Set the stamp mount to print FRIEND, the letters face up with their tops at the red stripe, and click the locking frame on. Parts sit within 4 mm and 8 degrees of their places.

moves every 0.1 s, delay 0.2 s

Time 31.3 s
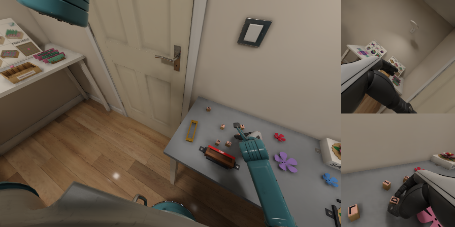C550 R588631324487583555598500522010t515529625i515566625m506543574e578608221 L440501346492510599600500508096t515512623i521394624m504394625e413472272

Rt500505500i501495500
Rt500501500i500499500
Rt500504498i501496498
Rt500508497i501492497m500500497
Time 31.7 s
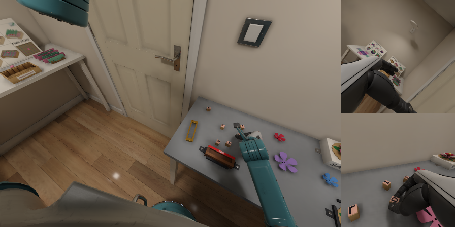C550 R588631324487583555598500522004t515534625i515562626m506543574e578608221 L440501346492510599600500508096t515512623i521394624m504394625e413472272

Rt501511497i502490497
Rt501510497i501491497m500500497
R499495500500498500500m500500497
R499487499500496500500m500500497
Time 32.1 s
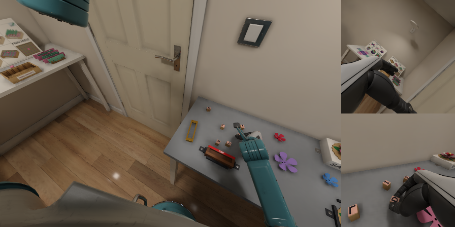C550 R588631324487583555598500522003t515534624i516561625m506543572e578608221 L440501346492510599600500508096t515512623i521394624m504394625e413472272

R498481498500489500500m500500497
R494480497500480500500
R491483495500474500500m500500497
R489486494500471500500e540485487
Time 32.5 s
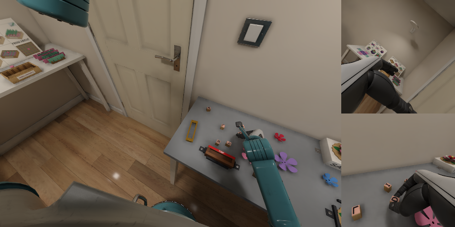C550 R588627324485583554596500527002t515535624i516561625m506544569e581607220 L440501346492510599600500508096t515512623i521394624m504394625e413472272

R487489494500470500500e542481489
R487492494500469500500m500500497
R487495494500469501500
R487496494500470501500
